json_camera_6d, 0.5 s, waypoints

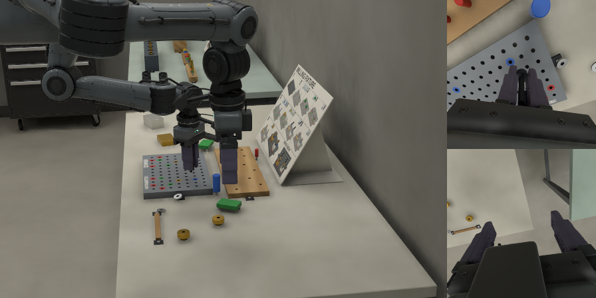R 9 36 1275, 2 93 36, 4 35 -93, 94. L -96 45 1906, 2 94 35, -53 31 -79, 18. Base. Camera 793, -2 -93 -35
{"right": {"position": [0.009, 0.036, 1.275], "rotation": [0.999, -0.033, 0.034, 0.044, 0.354, -0.934], "gripper": 0.094}, "left": {"position": [-0.096, 0.045, 1.906], "rotation": [0.849, 0.168, -0.500, -0.527, 0.312, -0.790], "gripper": 0.018}, "base": [0.000, 0.000, 0.000]}

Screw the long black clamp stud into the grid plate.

{"right": {"position": [0.009, 0.036, 1.275], "rotation": [0.999, -0.034, 0.034, 0.044, 0.354, -0.934], "gripper": 0.094}, "left": {"position": [-0.134, 0.062, 1.927], "rotation": [0.990, 0.030, -0.139, -0.141, 0.355, -0.924], "gripper": 0.000}, "base": [0.000, 0.000, 0.000]}
